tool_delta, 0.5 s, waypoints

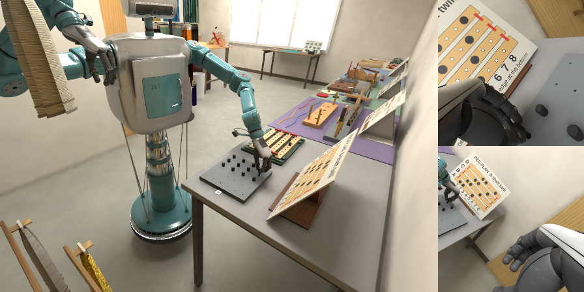R -328 163 638, 0 100 0, 88 0 -47, 33, tips 15 23 124, 24 71 125, 6 70 125. L 202 558 772, 0 100 -1, -58 1 82, 7, tips 16 -37 125, 24 -59 125, 6 -58 126. Base. Camera 595, 2 50 86, 100 -4 0

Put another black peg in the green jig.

R500500500500500500499t500500500 L442517468500500500493t501490497i499505498m500506498 B500500500
